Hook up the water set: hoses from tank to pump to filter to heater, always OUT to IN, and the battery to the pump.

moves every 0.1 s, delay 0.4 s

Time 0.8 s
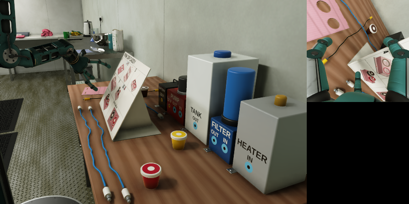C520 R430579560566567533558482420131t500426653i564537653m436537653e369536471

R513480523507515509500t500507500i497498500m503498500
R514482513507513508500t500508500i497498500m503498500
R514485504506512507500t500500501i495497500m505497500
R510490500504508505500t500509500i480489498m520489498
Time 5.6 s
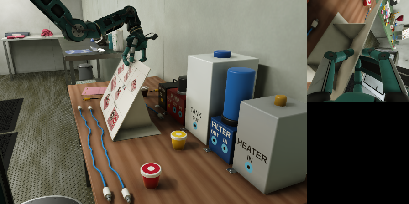C520 R477552510483566427418450473022t500481652i516510653m483510652e419519511

Rt500505500i495497500m504498500
Rt500499500i495497500m504498500
Rt500499500i495497500m504498500
Ri494497499m505497500
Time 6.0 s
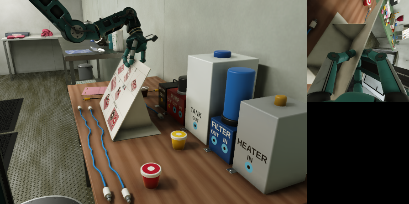C520 R478553510483566427418450473011t500487652i512507653m487507652e419519511

R499500500m505497500
R498499499500500499500m505497500
R496498498501500498500t500510495i487492491m511493492
R491495497501500496500t500520489i476486481m522487482
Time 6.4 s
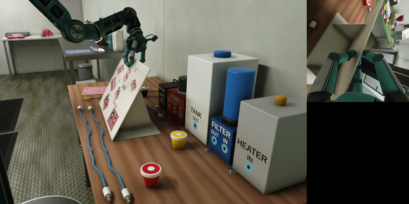C520 R477553510483566427418450473005t500486653i508504653m491505653e419519511

R486493496502500494500t500527483i468481470m530483471
R483491494502500492500t500525484i469482472m529483473
R481489493502500492500
R482487494502500492500
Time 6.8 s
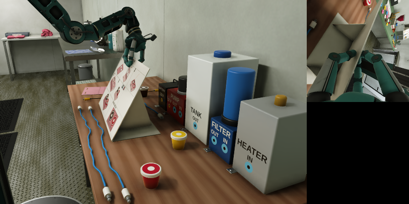C520 R476552509486568428416453473000t500488652i505503652m494503652e416521510

R485487495502500494500
R490489497501501496500
R495492499
R499490500500500500500
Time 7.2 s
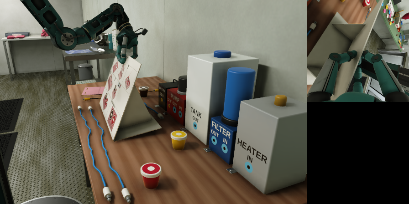C520 R468548507494572430411465471000t500490651i505503652m495503651e408527506

R500487500
R500489500
R500492500
R500495500
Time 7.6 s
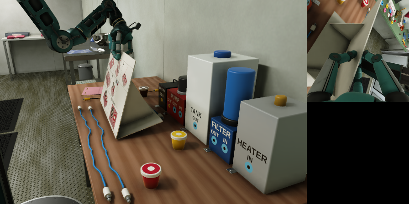C520 R466543506497573431410468471000t500490651i505503652m495503651e406528505

hold
hold
hold
R495501504500498499500
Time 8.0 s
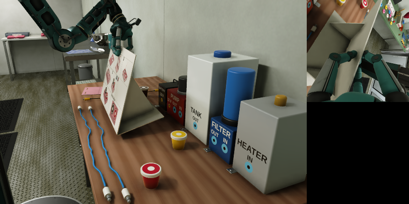C520 R466540506497573431410468471000t500490651i505503652m495503651e407527506

R490502507499494499500
R486502513499489500500
R483501518500486500500
R482500522500485500500
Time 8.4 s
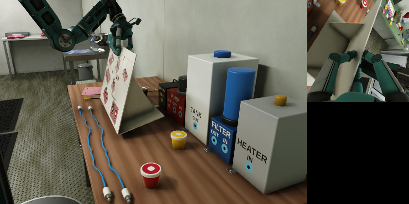C520 R465540506498573431410469470000t500490651i505503652m495503651e406528506

R481499524500485500500
R480498526500485501500
R479497528500484501500
R477496530500484500500
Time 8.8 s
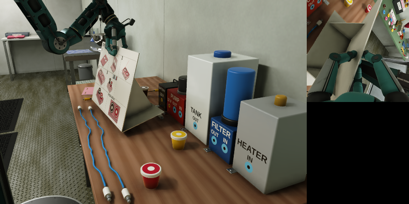C520 R459541513511572432417469453000t500490651i505503652m495503651e399530505

R475495533500485500500
R474494535500486500500
R473494536501486501500
R473494536501487501500
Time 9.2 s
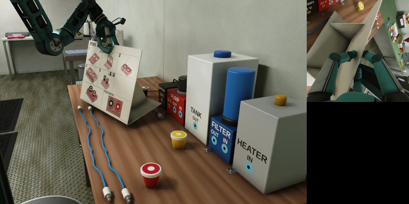C520 R450540526527572436431469435000t500490651i505503652m495503651e392532507

R473493535500488500500
R473493535500488500500
R473494535500488500500
R473494534500488501500
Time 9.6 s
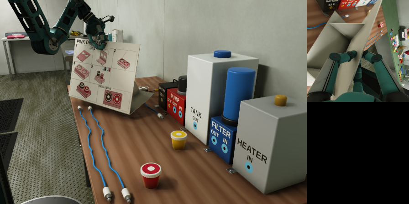C520 R439538541540572444446469422000t500490651i505503652m495503651e387531512

R473494534500487501500
R473494535500487500500
R474495535500486500500
R475495535501485500500
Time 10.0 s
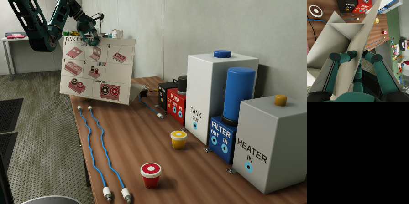C520 R428535557549572452461468413000t500490651i505503652m495503651e382528519

R476496534501485500500
R477497534500485501500
R479498533500485501500
R479499533501484500500
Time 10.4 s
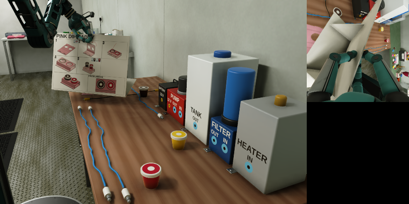C520 R417533572559572463480468407000t500490651i505503652m495503651e377526525

R479500532501484500500
R480501532500484500500
R482503532500484500500
R484505532500484501500
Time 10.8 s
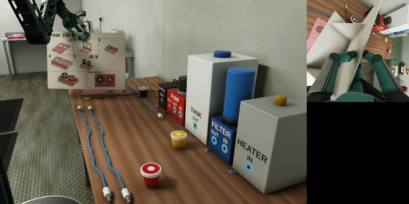C520 R408532588565572477502468405000t500490651i505503652m495503651e373522529

R485507532500485501500
R488510531501486500500
R490513528501487500500
R493514521501490500500
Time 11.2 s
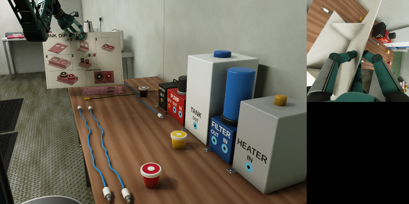C520 R400534602569572493524468408000t500490651i505503652m495503651e370520533

R496515514501494500500
R499515506500497501500
R500513501
R500511501
